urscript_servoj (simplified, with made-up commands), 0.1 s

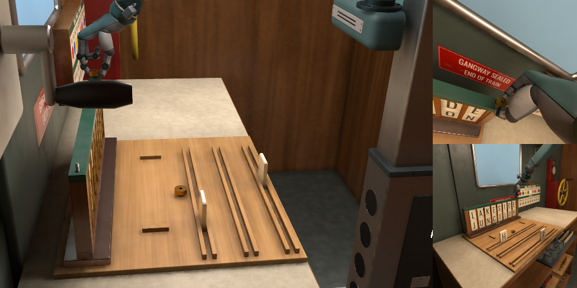R joints -83 69 56 16 15, 135 762 207, -15 6 -99, 33 94 1, 10, tips 15 29 124, 15 63 125, 6 43 68. Torso joints 866. Base. Camera -1088 667 597, 89 -15 -43, -15 -99 3
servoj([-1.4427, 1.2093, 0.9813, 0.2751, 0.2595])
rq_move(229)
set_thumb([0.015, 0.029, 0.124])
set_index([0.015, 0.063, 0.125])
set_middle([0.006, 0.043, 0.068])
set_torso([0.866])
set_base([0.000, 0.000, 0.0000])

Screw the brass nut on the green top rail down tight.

servoj([-1.4263, 1.1552, 1.1940, -0.0170, 0.7379])
rq_move(255)
set_thumb([0.016, 0.044, 0.119])
set_index([0.017, 0.049, 0.120])
set_middle([0.006, 0.043, 0.066])
